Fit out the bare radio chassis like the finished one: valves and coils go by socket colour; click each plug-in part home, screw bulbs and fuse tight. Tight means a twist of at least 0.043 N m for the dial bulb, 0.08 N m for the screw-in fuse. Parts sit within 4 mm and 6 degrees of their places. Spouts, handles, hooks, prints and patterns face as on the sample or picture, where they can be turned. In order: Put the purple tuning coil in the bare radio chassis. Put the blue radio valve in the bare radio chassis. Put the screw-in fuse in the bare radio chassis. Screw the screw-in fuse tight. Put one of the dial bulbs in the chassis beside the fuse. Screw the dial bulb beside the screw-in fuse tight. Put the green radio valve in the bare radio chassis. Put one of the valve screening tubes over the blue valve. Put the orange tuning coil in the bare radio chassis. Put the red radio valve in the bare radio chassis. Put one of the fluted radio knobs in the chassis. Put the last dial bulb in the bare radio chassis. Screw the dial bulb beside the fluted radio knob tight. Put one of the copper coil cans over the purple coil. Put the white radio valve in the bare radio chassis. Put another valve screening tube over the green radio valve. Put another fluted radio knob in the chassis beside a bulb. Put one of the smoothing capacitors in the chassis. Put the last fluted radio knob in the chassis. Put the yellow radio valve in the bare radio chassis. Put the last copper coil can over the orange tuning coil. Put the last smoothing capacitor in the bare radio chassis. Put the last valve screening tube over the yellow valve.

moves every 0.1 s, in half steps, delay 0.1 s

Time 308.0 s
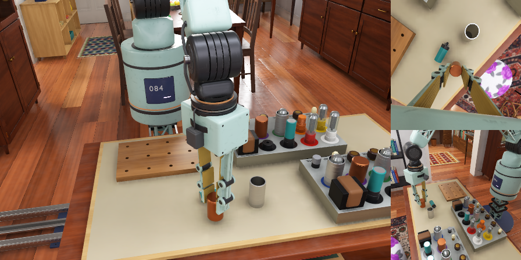C531 R510635397501600500563500422038e488465477

R544426552502496501500
R555438563
R564458573504496500500
R568468578504496500500
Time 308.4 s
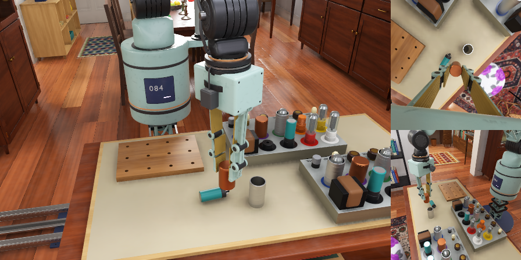C531 R519619407501600498565498424038e492452489

R569474579503496499500
R571474580503496499500
R571476580504496498500
R571478580505496499500
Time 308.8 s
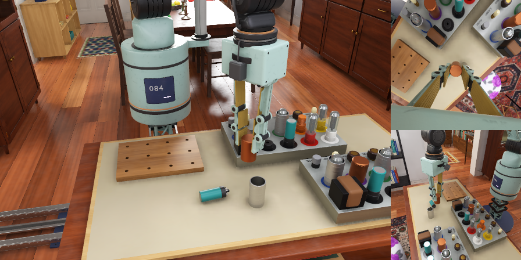C531 R534612425500600498567499426038e500443501

R570478581505496499500
R571476580504496498500
R568476580504496498500
R569476579503496499500
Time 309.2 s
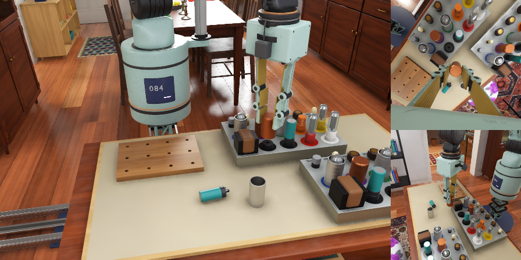C531 R549607442500600499570499428038e508437513

R569478579504496500500
R571478580504496498500
R571480580504496498500
R570486581504496498500
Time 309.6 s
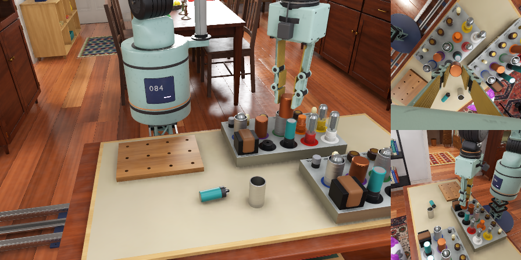C531 R564602460500600499572499430038e515432526

R569508576504494498500
R561530569
R542554546504498498500
R522562525504496498500
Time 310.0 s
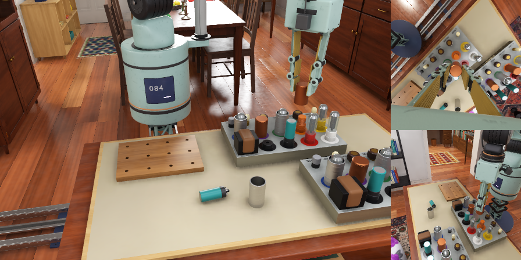C531 R578603477500600499574500433038e523431534

R509554508
R503536502
R500518500
hold
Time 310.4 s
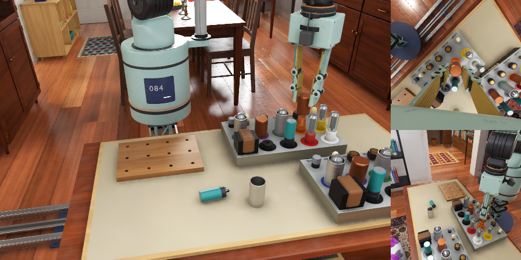C531 R582614480501600501575500434038e529437530

hold
hold
hold
R499516502
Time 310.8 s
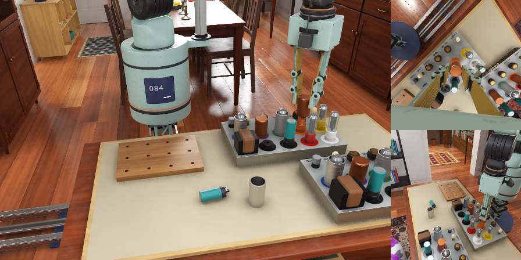C531 R582615480501600501575500434038e529437530

R499532502
R500544500498500499500
R500544500
R500540500
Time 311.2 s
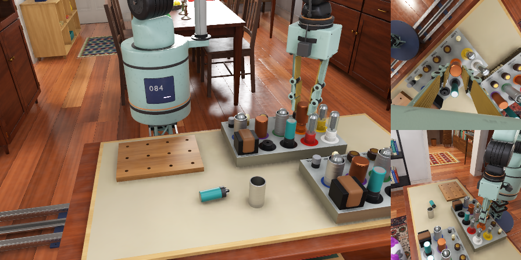C531 R581622480501600501575500434038e532440528

R500532500
R500526500
R500520500
R500510500
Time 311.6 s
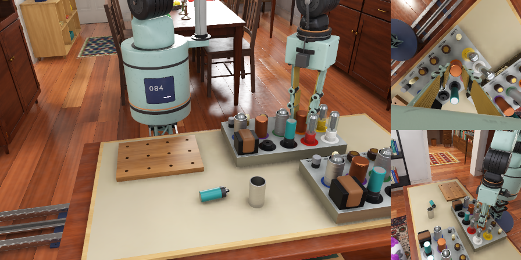C531 R581629480501600501575499434038e535444524

hold
hold
R500502500
R500502500500500500513
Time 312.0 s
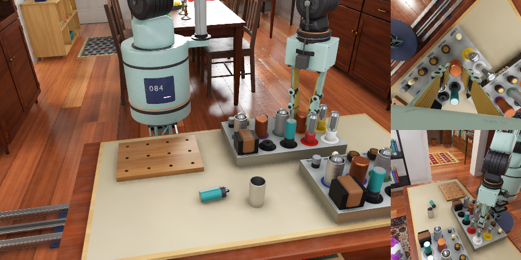C531 R581630480501600501575500434038e536445524

hold
hold
hold
R500496500
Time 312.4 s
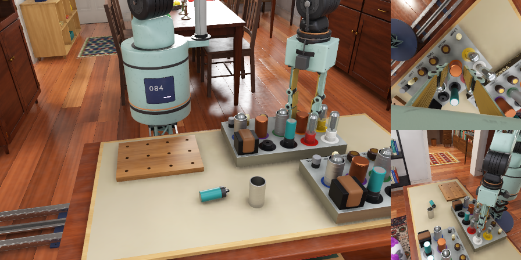C531 R581630480501600501575500434051e536445524

R500478500
R500454500500502500494
R498426499504506493500
R496410495509510485500
